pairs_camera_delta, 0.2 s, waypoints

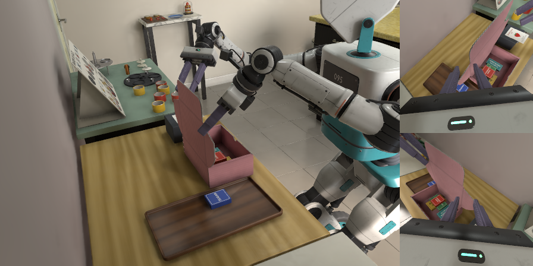R -52 -155 1181, -36 89 -29, -86 -19 47, 44. L 20 -20 939, -53 58 62, 39 -48 78, 44. Base. Camera 673, -8 -87 -49

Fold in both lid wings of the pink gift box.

R: position x=-10 y=+3 z=-16 rotation rx=+6.3 ry=-2.6 rz=-5.6 | L: position x=-3 y=+2 z=+2 rotation rx=-0.2 ry=-0.2 rz=+0.1 | base forward=+0 left=+0 turn_left=+0.0
